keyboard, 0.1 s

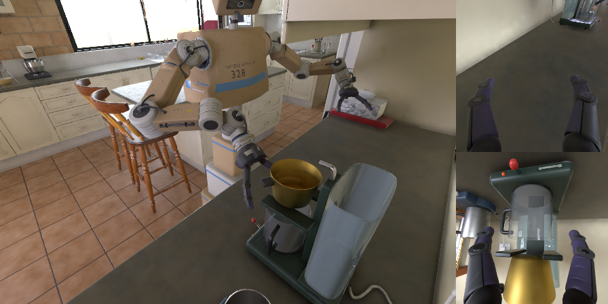R 108 409 430, 44 61 -66, 83 0 56, 126, tips 0 -75 146, 0 74 147. L 612 393 988, -5 45 -89, -100 4 7, 126, tips 0 75 146, 0 -74 147. Camera 562, -1 54 84, 100 3 0

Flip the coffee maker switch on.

R> a3 f6 w14 j1 x1
